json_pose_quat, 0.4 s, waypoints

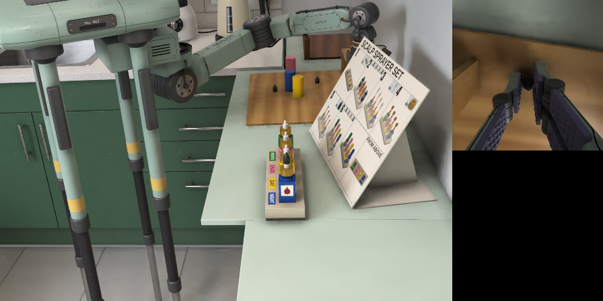R 766 -202 933, 0 0 -100, -32 -95 0, 12. Base. Camera -245 -1577 1585, 33 83 -44, 91 -40 -7
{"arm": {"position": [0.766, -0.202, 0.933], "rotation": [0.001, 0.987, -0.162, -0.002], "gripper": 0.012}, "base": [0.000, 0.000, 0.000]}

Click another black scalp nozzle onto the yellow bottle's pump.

{"arm": {"position": [0.632, -0.227, 0.984], "rotation": [0.002, 0.987, -0.163, -0.002], "gripper": 0.000}}
